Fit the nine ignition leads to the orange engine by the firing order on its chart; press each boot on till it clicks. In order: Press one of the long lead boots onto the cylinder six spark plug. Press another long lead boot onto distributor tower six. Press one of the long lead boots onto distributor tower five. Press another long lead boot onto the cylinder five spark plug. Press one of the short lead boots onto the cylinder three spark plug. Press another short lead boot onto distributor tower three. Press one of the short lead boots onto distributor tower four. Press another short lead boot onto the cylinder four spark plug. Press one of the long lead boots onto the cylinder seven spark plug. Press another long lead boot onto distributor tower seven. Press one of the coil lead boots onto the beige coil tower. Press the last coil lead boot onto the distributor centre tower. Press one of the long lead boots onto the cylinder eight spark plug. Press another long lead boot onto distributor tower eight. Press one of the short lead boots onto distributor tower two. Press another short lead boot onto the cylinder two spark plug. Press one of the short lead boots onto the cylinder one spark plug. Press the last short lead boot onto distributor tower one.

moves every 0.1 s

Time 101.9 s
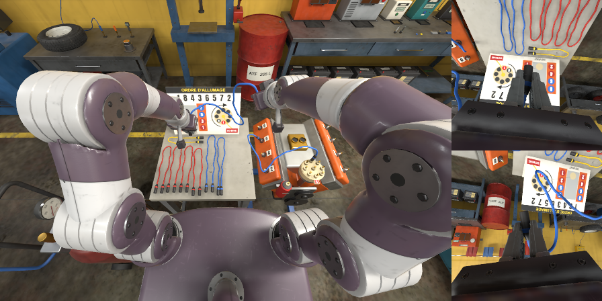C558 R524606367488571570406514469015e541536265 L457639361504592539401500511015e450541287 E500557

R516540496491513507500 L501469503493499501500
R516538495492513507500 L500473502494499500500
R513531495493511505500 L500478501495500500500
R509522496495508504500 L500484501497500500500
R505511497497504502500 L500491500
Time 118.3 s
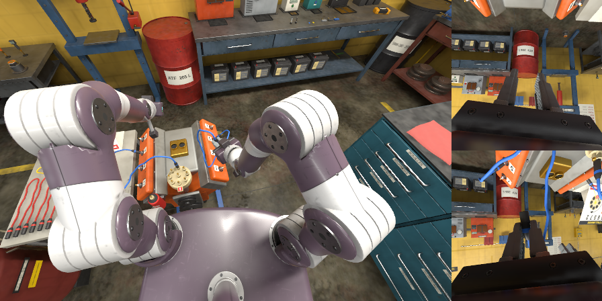C558 R483648352453549573420512441015e522554292 L419629381483565574401489487032e442546287 E500557

R483505490501495504500 L483496491502494501500
R483505490501496504500 L485496491502495500500
R483504490501496504500 L486496491502495499500
R476511486500494505500 L481494486504493499500
R466521480500492508500 L472491480506489499500
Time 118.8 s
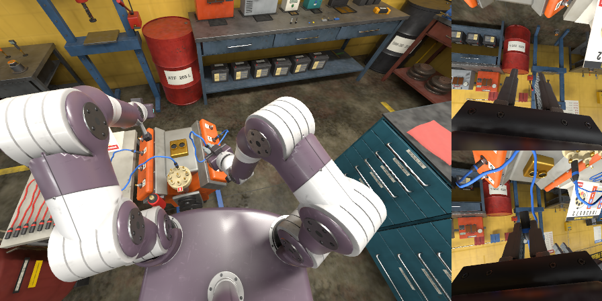C558 R472652347444545569425507434015e515559294 L410627376476562574403490476032e440545283 E500557

R459529477500491509500 L466490476507487499500
R458534477500491507500 L463490474507487499500e496493488
R458535485500491504500 L464490474507487499500e495491491
R459535497500492502500e484522505 L466490475507487499500e495490495
R465530507e482533507 L472492479505489499500e495492497
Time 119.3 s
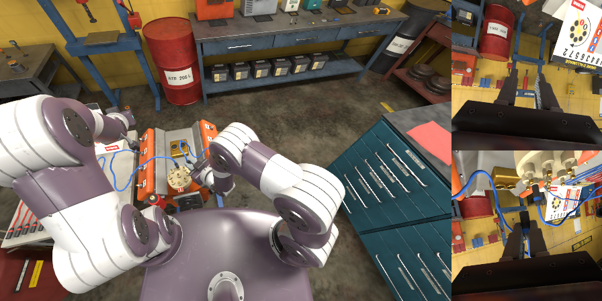C558 R450670340430539560435500424015e499580298 L393623363460553574411497454032e439543277 E500557

R475522512500498501500 L480493484504491500500
R485513510 L488495490503494501500
R495504505
L500498498
hold
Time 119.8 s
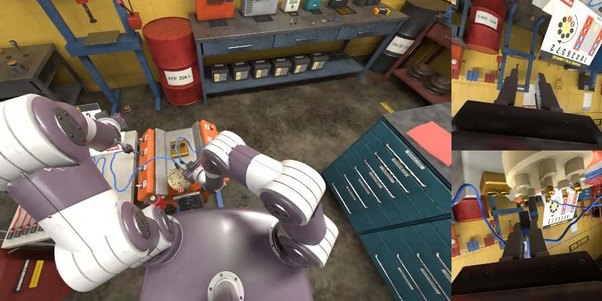C558 R442677344429538559436499423015e495588300 L386622359454550573415499447032e438542276 E500557

hold
hold
hold
L503499499
R502499500
hold
